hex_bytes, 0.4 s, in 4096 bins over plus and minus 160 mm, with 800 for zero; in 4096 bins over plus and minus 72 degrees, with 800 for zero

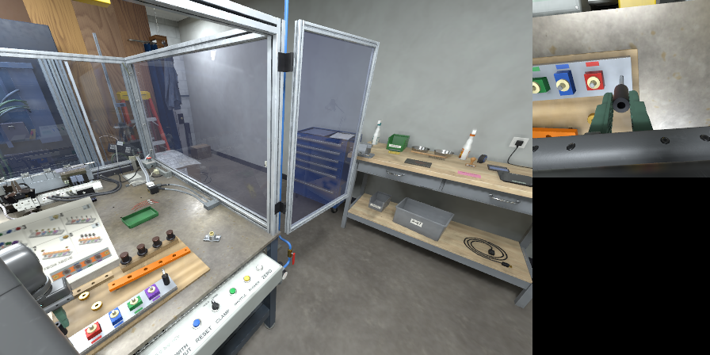R -552 579 314, 0 100 0, -67 0 -74, 19. Base. Camera 707, 0 42 91, 100 0 0

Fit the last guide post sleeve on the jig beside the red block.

7FD7F89DD800800800E92800800800
